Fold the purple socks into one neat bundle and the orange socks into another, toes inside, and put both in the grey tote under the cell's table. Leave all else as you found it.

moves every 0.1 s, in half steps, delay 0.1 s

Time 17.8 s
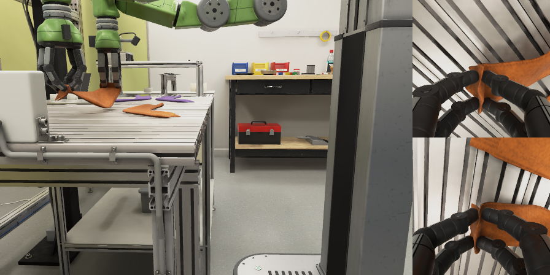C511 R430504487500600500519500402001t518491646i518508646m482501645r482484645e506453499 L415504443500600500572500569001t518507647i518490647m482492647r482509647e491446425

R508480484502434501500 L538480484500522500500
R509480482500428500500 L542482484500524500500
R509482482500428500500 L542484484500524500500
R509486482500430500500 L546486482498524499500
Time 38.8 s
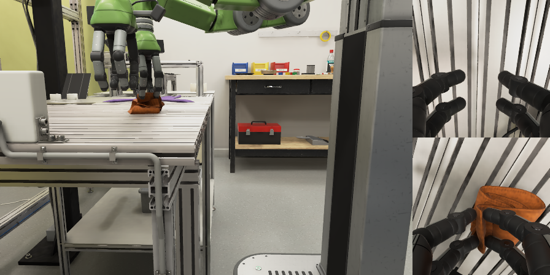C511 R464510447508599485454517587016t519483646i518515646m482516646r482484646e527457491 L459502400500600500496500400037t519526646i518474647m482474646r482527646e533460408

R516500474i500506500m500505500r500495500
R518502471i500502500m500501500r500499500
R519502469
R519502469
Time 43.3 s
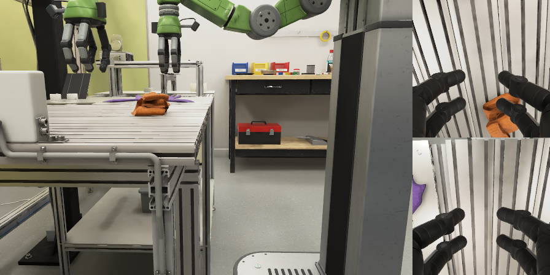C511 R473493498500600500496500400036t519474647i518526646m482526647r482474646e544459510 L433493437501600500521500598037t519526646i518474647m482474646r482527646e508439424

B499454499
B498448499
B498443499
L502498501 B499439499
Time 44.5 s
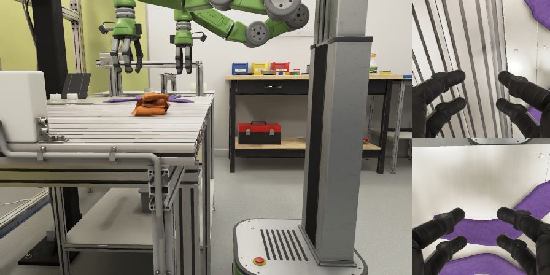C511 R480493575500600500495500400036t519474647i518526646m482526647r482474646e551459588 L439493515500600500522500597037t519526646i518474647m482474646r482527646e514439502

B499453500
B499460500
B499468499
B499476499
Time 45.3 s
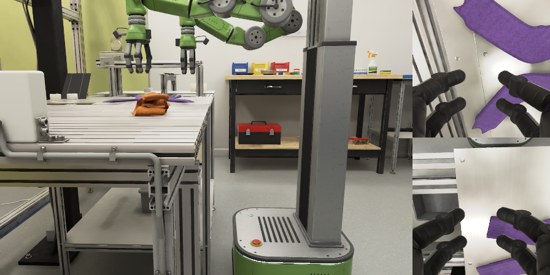C511 R481493600500600499495499400036t519474647i518526646m482526647r482474646e553459610 L440493540500600499523500597037t519526646i518474647m482474646r482527646e515439523

hold
hold
hold
hold
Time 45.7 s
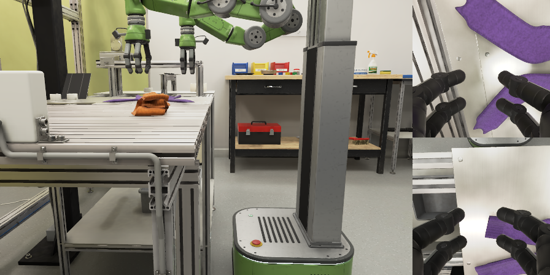C511 R481493599500600500495500400036t519474647i518526646m482526647r482474646e553459610 L440493539500600500523500597037t519526646i518474647m482474646r482527646e515439523

hold
hold
hold
R488514484500504500500
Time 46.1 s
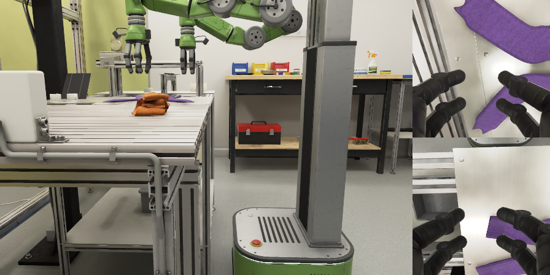C511 R481493600500600500495500400036t519474647i518526646m482526647r482474646e553459610 L440493539501600500523500597037t519526646i518474647m482474646r482527646e515439523

R470532471500508500500e471516491
R453548457500512500500
R442556447500516500500e451520481
R439562440501516503500
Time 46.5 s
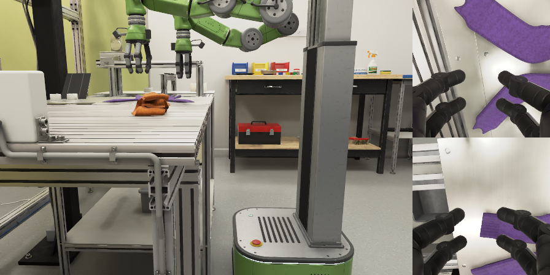C511 R474501593501600500489500401036t519474647i518526646m482526647r482474646e544462607 L440493539500600500523500597037t519526646i518474647m482474646r482527646e515439523

R442562442501516503500
R461558459498512504500
R480550478498506504500
R495538493
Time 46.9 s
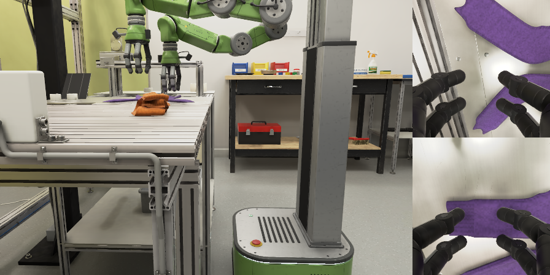C511 R464514583501600501479501402036t519474647i518526646m482526647r482474646e536468603 L440493539500600500523500597037t519526646i518474647m482474646r482527646e515439523

R501526498
R502514501
R503504504
R502502513
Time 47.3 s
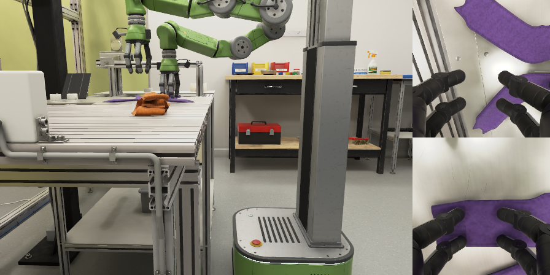C511 R463518583500600500479500402036t519474647i518526646m482526647r482474646e536470603 L440493539500600500523500597037t519526646i518474647m482474646r482527646e515439523

R504502527
R504502543
R505502550
R505502546i500500501r500500501
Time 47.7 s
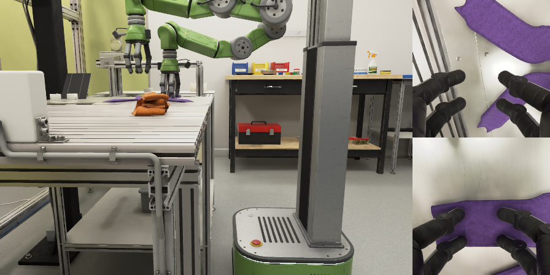C511 R463518587500600500479500402036t519474647i518526646m482526647r482474646e537470605 L440493539501600500523500597037t519526646i518474647m482474646r482527646e515439523

R504498534
R504482518t499499500
R503460506
R502436501
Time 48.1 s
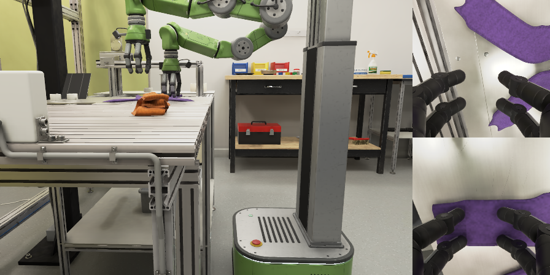C511 R464516594500600500479500402036t518474647i518526647m482526647r482474647e538469607 L440493539501600500523500597037t519526646i518474647m482474646r482527646e515439523

R502422501i500500499
R502414501t501500500
R503416499
R501430498r500500499
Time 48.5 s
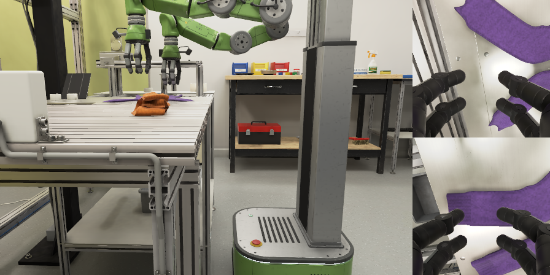C511 R464502594499600500479500402036t518473647i518526647m482526647r482474647e537462607 L440493539501600500523500597037t519526646i518474647m482474646r482527646e515439523

R500450500
R502472501
hold
hold
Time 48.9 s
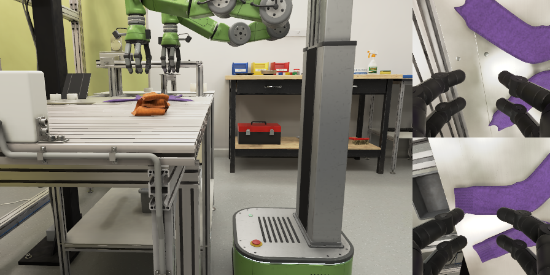C511 R464491594500600500479500402036t519473647i518526646m482526647r482474646e536454606 L440493539501600500523500597037t519526646i518474647m482474646r482527646e515439523

hold
R478510502500492500500e482496500 L486508504500510500500
R452522504500482500500 L468518508500522500500
R426534506500472500500 L450530514500534500500
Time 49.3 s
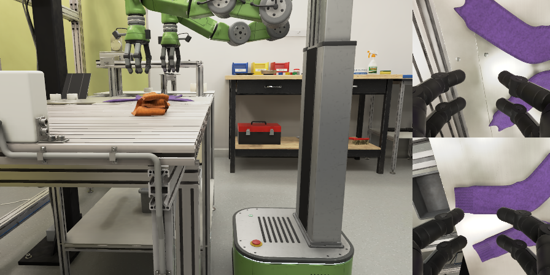C511 R461493595500600500483500402036t519473647i518526646m482526647r482474646e532454606 L439494539501600500527500596037t519526646i518474647m482474646r482527646e512440524

R412540508499466502500 L439536517501540503500
R405544508499464502500e424484498 L435538520501542503500
R409542508499464502500 L439536517501542503500
R426532506498470504500 L451528515501536503500
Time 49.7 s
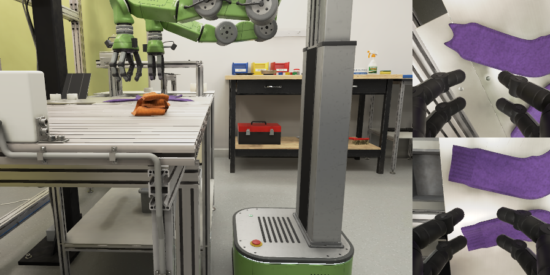C511 R445500596502600500503500400036t519473647i518526646m482526647r482474646e520453606 L427501543501600500549500587037t519526646i518474647m482474646r482527646e503440526

R448520504500478504500 L465518511501526503500
R474510502500488504500 L483508507500514504500
hold
hold
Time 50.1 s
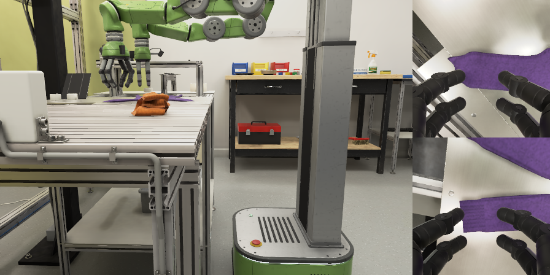C511 R433506597501600500519500402036t519473647i518526646m482526647r482474646e510450605 L419506545500600499565500576037t519526646i518474647m482474646r482527646e495439529

L503498499502500501500
hold
hold
L503498499
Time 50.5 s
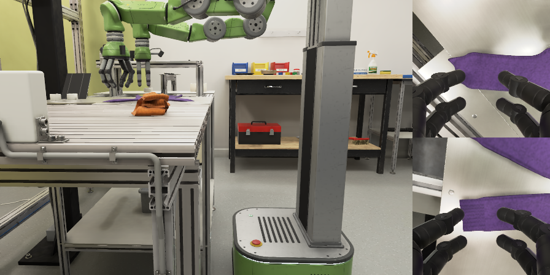C511 R433506597500600500519500402036t519473647i518526646m482526647r482474646e510450605 L419506545500600500565500576037t519526646i518474647m482474646r482527646e495439528

hold
R503510499
R502530501500498500500 L504498500
R500544500
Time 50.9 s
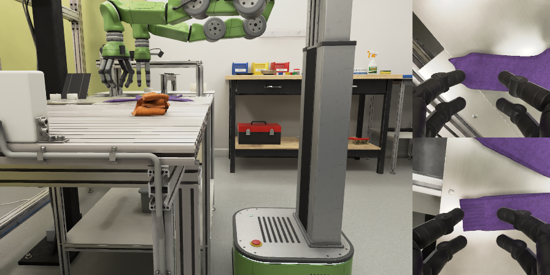C511 R433507597500600500519500402036t519473647i518526646m482526647r482474646e510451605 L419505545500600500565500576037t519526646i518474647m482474646r482527646e495439528

R500546500499498502500e496508500 Le497508501
R500540500 L502502508
R502530501 L504510522500502500500
R503518499t500505500i500496500m500495500r500504500 L503514533
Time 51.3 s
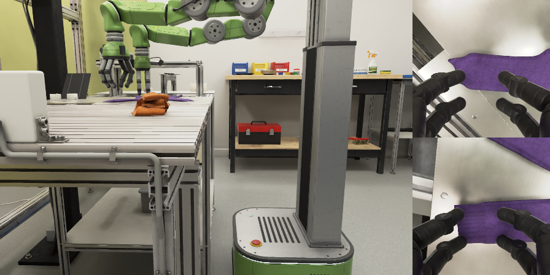C511 R433516597500600500521500402036t519473647i518526646m482526647r482474646e510452605 L419506546500600500565500576037t519526646i518474647m482474646r482527646e495440529

R505506496 L502516535500502500500
R506502492t500505500i500496500m500495500r500504500 L502510526
R505502491t500505500i500496500m500495500r500504500 L502504513499502502500
R505500491t500505500i500496500m500495500r500504500
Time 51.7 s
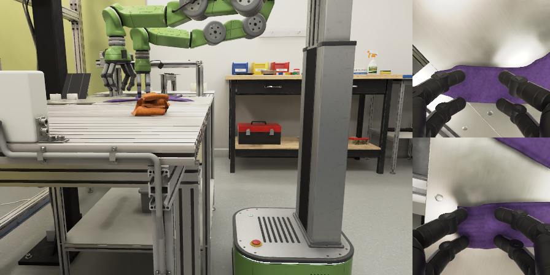C511 R433518596499600500521500402027t519479646i518522646m482521646r482478646e510454605 L419509552500600500567500575037t519526646i518474647m482474646r482527646e494439532

R505500491t500505500i500496500m500495500r500504500
R505502491t500505500i500496500m500495500r500504500
R505502491t500504500i500496500m500495500r500504500
R505500491t500504500i500496500m500496500r500504500
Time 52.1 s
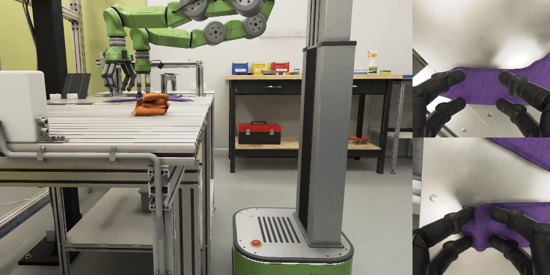C511 R433518595500600500521500402015t519485646i518517646m482515646r482483646e510454604 L419509552500600500567501574037t519526646i518474647m482474646r482527646e494440532

R505500491t500504500m500496500r500504500
R505500491t500504500i500497500m500496500r500504500
Rt500504501i500497501m500496501r500504501
Rt500504501i500497501m500496501r500504501
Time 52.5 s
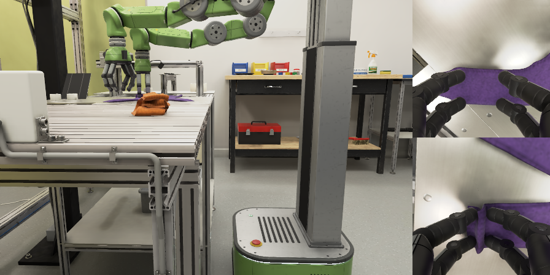C511 R433518593500600500521500402007t519490646i518513646m482510646r482487646e511454604 L419509552500600500567501574037t519526646i518474647m482474646r482527646e494440532

Rt500504500i500496500m500495500r500504500
R504502502t500506500i500495500m500494500r500505500
Rt500506500i500494500m500493500r500506500
R504502509t500506499i500493499m500493499
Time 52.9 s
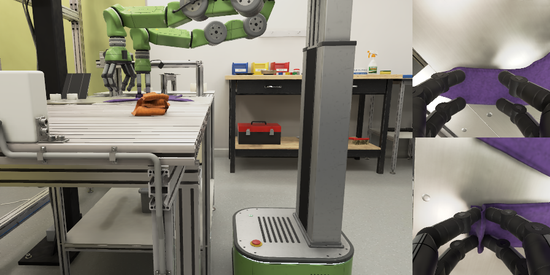C511 R433518593499600500521500402002t519494647i518512647m482508648r482489647e511454604 L419509552500600500567501574037t519526646i518474647m482474646r482527646e494440532

R504500522t500501499i500497499m500497499r500508499
R505500532t500506497i500491496m500491496r500508496
R504498534t500511496i500485494m500484493r500514494
R504498527t500515493i500480491m500478489r500518490
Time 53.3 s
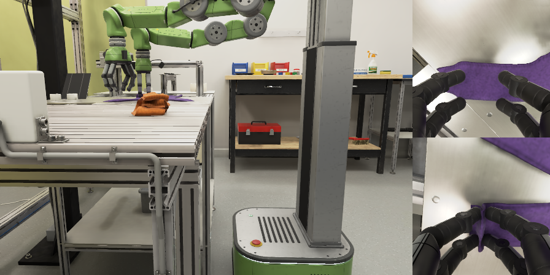C511 R434517596499600500521500402002t519494648i518512648m482508649r482491649e511454605 L419509552500600500567501574037t519526646i518474647m482474646r482527646e494440532

Rr500519491
hold
hold
hold
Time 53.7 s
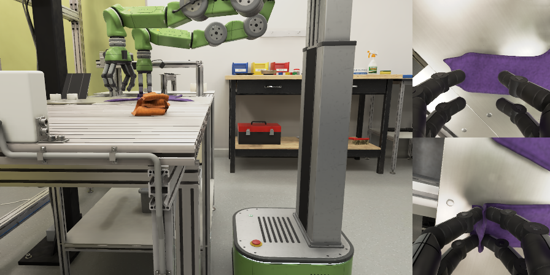C511 R434517600500600500521500402001t519495648i518512648m482507649r482490648e512454607 L419509552500600500567501574037t519526646i518474647m482474646r482527646e494440532

hold
L493512496
L486528492501500498500
L486534492
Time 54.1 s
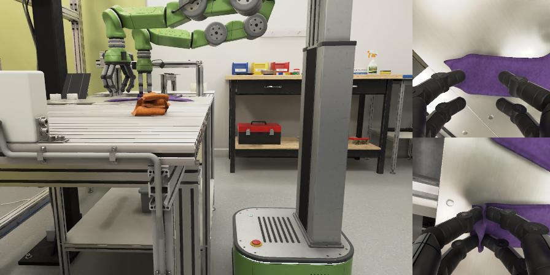C511 R434517600500600500521500402001t519495648i518512648m482507649r482490648e512454607 L417512552500600500567500574037t519526646i518474647m482474646r482527646e491439532

L494532494
L499524497
L503516499t500498500i500503500m500502500r500498500
L506508501t500495500i500505500m500505500r500496500
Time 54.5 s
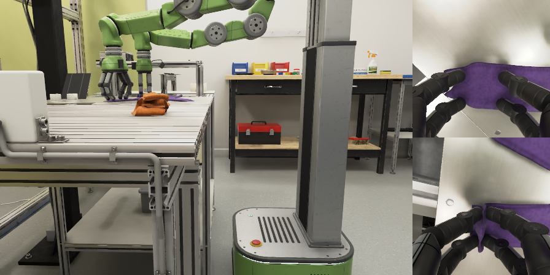C511 R434517600500600500521500402001t519495648i518512648m482507649r482490648e512454607 L416517551501600500567499574036t519526646i518474647m482474646r482527646e489438532

L509502505i500505500r500496500
L511502506t500496500i500505500m500504500r500496500
L511502506t500496500i500505500m500504500r500496500
L512502504t500496500i500505500m500504500r500496500
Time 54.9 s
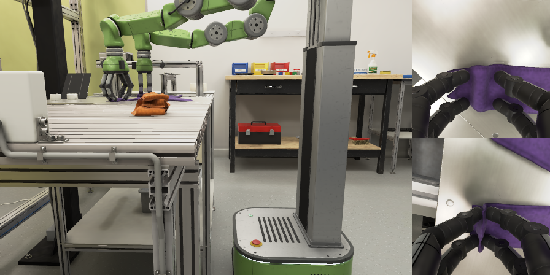C511 R434517600500600500521500402001t519495648i518512648m482507649r482490648e511454607 L416518552500600500567500574024t519520646i518480646m482479646r482521646e490439533

L512502504t500496500i500504500m500504500r500496500
L512502507t500496500i500504500m500504500r500496500
L512502507t500496501i500504501m500504501r500496501
L512502507t500496501i500504501m500504501r500497501
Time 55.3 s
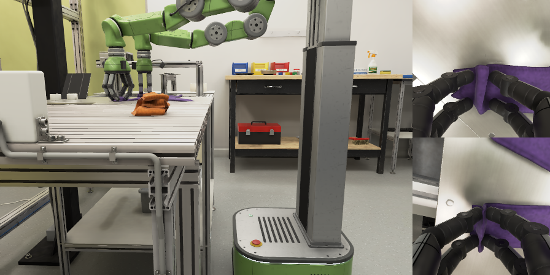C511 R434517600500600500521500402001t519495648i518512648m482507649r482490648e511454607 L417518553500600500567500574014t519515646i518485646m482483646r482517646e491440533

L511502506t500496500i500504500m500504500r500496500
Lt500495500i500505500m500505500r500495500
Lt500495500i500505500m500505500r500495500
L507502499t500495500i500505500m500505500r500496500
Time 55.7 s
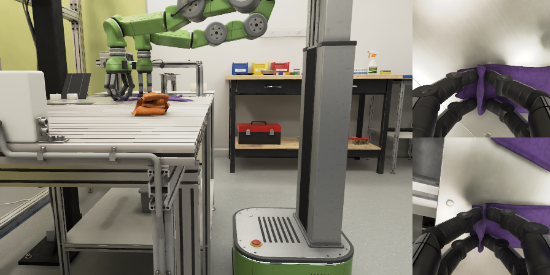C511 R434517600500600500521500402001t519495648i518512648m482507649r482490648e511454607 L418518554500600500567500574004t519510646i518490647m482488646r482512646e491440534

Lt500495500i500505500m500505500r500495500
Lt500494500i500506500m500505500r500495500
Lt500499499i500502499m500506500r500494500
Lm500507499r500493499
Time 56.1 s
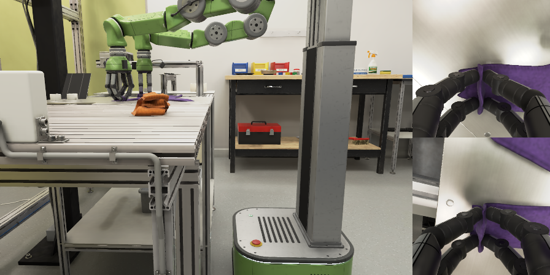C511 R434517600500600500521500402001t519495648i518512648m482507649r482490648e511454607 L418517555500600500567500574002t519508648i518490648m482491648r482509648e492441534

Lm500506499r500492499
Lt500494498i500507498m500507497r500493497
Lt500490497i500513495m500513494r500487494
Lt500487495i500518492m500519491r500482491
Lt500487494i500519491m500519490r500481490
Lt500487494
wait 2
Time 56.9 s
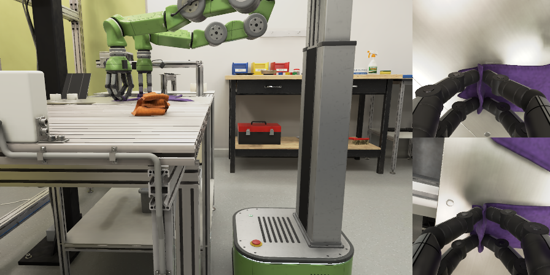C511 R434517600500600500521500402001t519495648i518512648m482507649r482490648e511454607 L418518555500600500567500574000t519507647i518491648m482492647r482509648e492440534

hold
Lr500482491
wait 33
R504482497500480500500e496504498 L516486495500508500500
R506464494500460500500e496496498 L529468493500516500500e527522492
R507446488500440500500 L538448488500526500500
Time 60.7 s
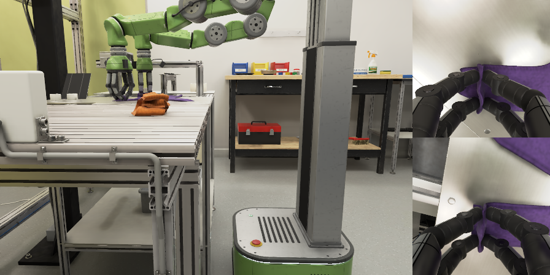C511 R434514599500600500534500406001t519495648i518512648m482507649r482490648e512455607 L420515554500600500571500571000t519507647i518491648m482492647r482509648e495443533

R510440485501428498500 L545440488500530500500
R511442483501422498500 L548442487500532500500
R510450485500420500500 L548452487499532497500
R510462485500420500500 L551462484499534497500
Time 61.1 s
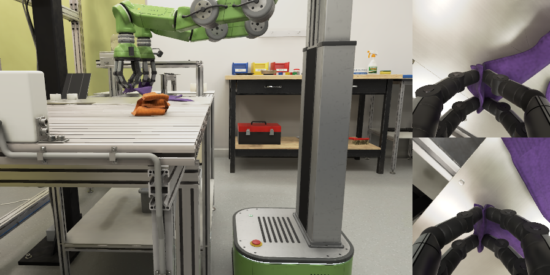C511 R436503596500600500577500436001t519495648i518512648m482507649r482490648e512448605 L429504551499600500584501554000t519507647i518491648m482492647r482509648e504447530

R510470485500420500500 L558466485499538497500
R509472482500420500500r500519491 L561470483499538497500
R511474483500420500500 L561472483499536497500
R513478484500420500500 L559476484499536497500
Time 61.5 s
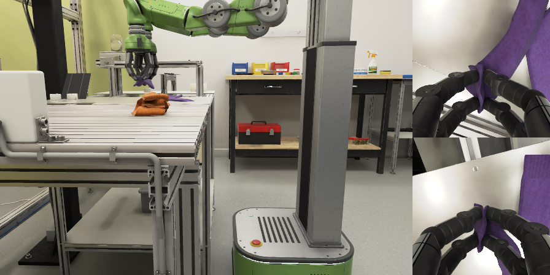C511 R437498593500600500598500481000t519496648i518512648m482507649r482490648e513445604 L439498549499600500594501533000t519507647i518491647m482492647r482509648e512449528

R514482487500420500500 L556478484499538497500
R515486490500422500500 L549486490499546497500
R517494493500422500500 L542496493499556497500
R523504499500422500500 L536506501500568500500
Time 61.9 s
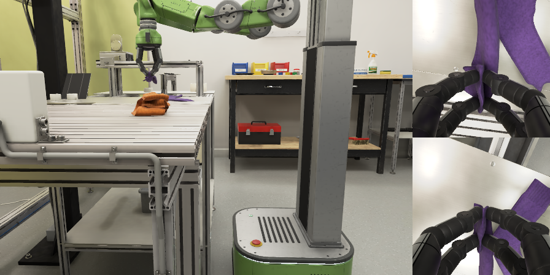C511 R440494591500600500593500537000t520496648i518512648m482507649r482491648e515441603 L450495546500600500600500504000t519507647i518491647m482492647r482509648e521451525

R526512502500420500500i500479491 L532512504500574500500
R533520506500420500500e525514504 L535520507498578499500
R538526509501422498500e530522507 L538526509499578497500e523524499
R544534510501428498500e516514504 L544534512501570498500e531530496
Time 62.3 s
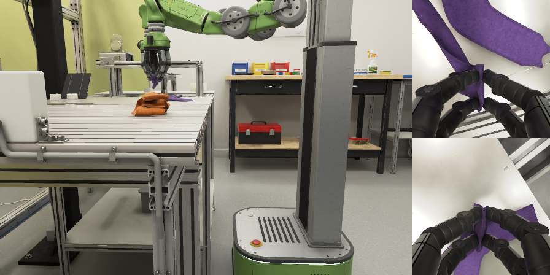C511 R446499591500600500553500585000t520496648i518512648m482507649r482491648e522443604 L458499547500600500584500446000t519507647i518491647m482492647r482509648e529458524

R550538508500440500500e545524508 L548536512500560500500e520514497
R556542509500462500500 L555542516500538500500m500518491
R559540509500482500500 L557540517500516500500
R559536509 L559538518500504500500
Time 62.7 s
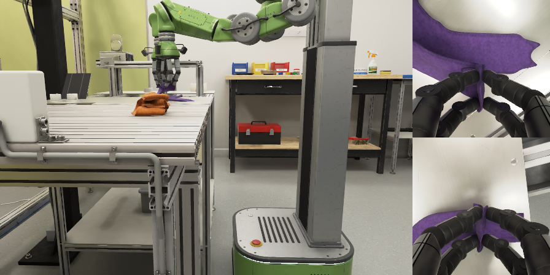C511 R457507593500600500525500597000t520496648i518512648m482507649r482491648e533449606 L468507550500600500565500424000t519507647i518491647m482492647r482509647e538463523

R557536508 L555536516
R537534506 L537534511
R519532503 L516532504
R504520500 L504520502
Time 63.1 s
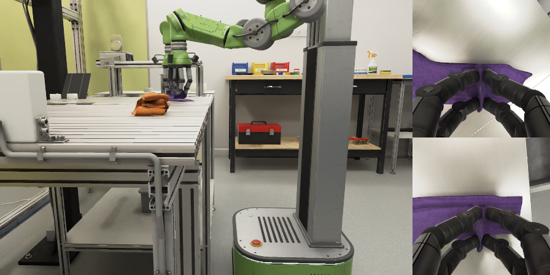C511 R465514594500600500525500597000t520496648i518512648m482507649r482491648e541453607 L476515553500600500565500424000t519507647i518491647m482492647r482509647e545466522

L500508500
R500500500
hold
hold
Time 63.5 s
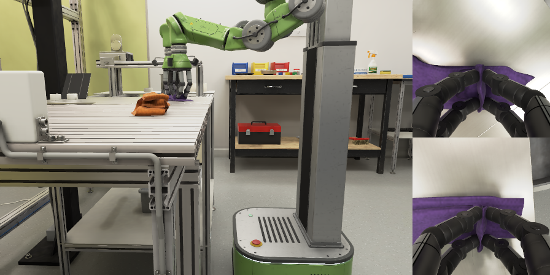C511 R465515595501600500525499597000t520496648i518512648m482507649r482491648e541453607 L476516553500600500565500424000t519507647i518491647m482492647r482509647e545467522

R503498499
hold
hold
hold
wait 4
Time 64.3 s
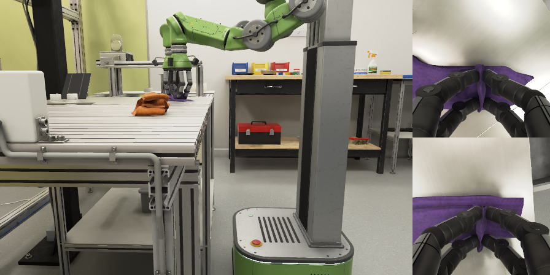C511 R465515594501600500525499597000t520496648i518512648m482507649r482491648e541453607 L476516553500600500565500424000t519507647i518491647m482492647r482509647e545467522

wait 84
L500482504502504501500
L493464512506510501500
L485450524509514500500
L479450534512518499500
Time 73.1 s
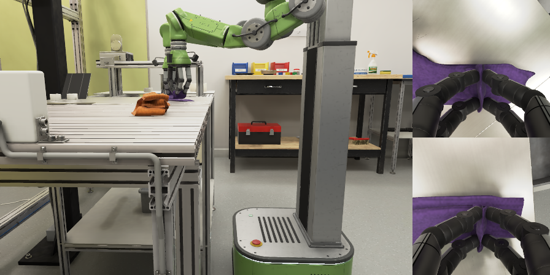C511 R465515594501600500525499597000t520496648i518512648m482507649r482491648e541453607 L475511554500600503562502421000t519507647i518491647m482492647r482509647e544466522

L471462546513520500500
L467482553513520500500
L467510553512520502500
L471532546514520503500
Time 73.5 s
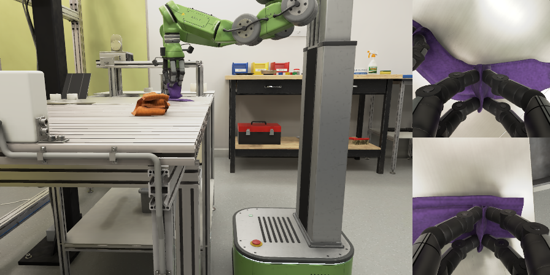C511 R465515594501600500525499597000t520496648i518512648m482507649r482491648e541453607 L468505564501599511550509414000t519507647i518491647m482492647r482509647e537462525

L481542531512516504500
L489538517510512503500
L494524511t499493496i500511494m500511494r500489494
L497510510504502502500t499497498i500506497m500506497r500494497
